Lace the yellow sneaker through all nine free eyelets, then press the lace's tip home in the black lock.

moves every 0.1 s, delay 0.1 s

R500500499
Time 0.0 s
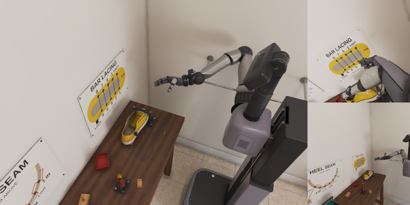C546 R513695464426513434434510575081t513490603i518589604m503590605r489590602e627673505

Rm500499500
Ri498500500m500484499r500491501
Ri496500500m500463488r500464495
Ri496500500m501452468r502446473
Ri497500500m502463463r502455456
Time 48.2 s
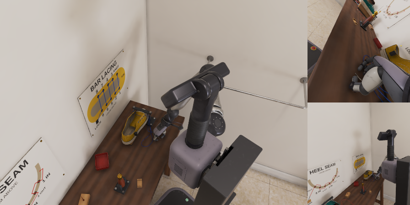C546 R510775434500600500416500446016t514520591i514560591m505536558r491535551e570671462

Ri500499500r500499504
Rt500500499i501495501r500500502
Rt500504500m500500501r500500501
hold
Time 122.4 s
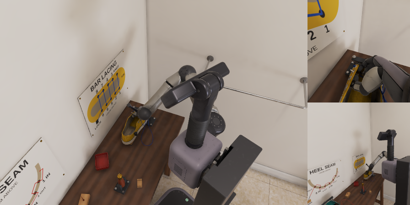C546 R472751462438577516546520586007t514526590i515554592m505536561r492534557e543670459

Rr500499501
hold
R500500499499499498500
R501500498497498493500
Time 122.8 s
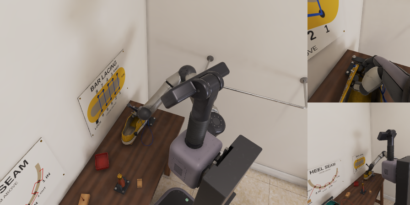C546 R472751462438577515546520586007t514526590i515554592m505536562r492533558e543670459

R502500498494497489500r500500499
R502499498492497485500r500500498e498496498
R502499498492497484500
R502499498493497486500r500501498
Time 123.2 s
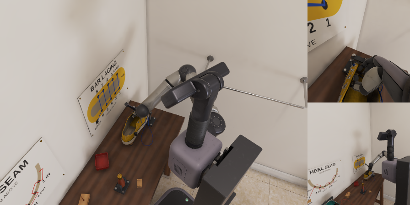C546 R473752462451587507547520586007t514526590i515554592m505536562r492533556e542669458

R501499498494497490500
hold
hold
hold
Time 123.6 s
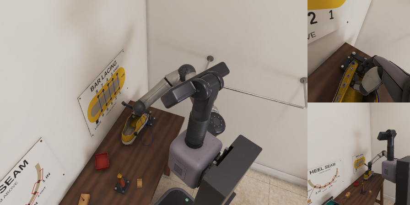C546 R474752461459591501546520586007t514526590i515554592m505536562r492534555e542668458

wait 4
R500500498500500498500
R500501498498499495500
R501501498497499493500
R501501498497498493500
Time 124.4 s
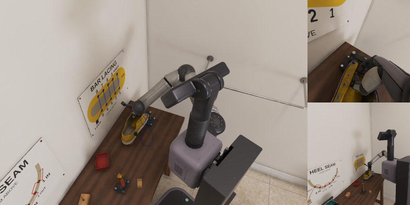C546 R474752461463593499546520586007t514526590i515554592m505536562r492534555e541668458

R501501498497498493500
R501501497497499494500
hold
hold
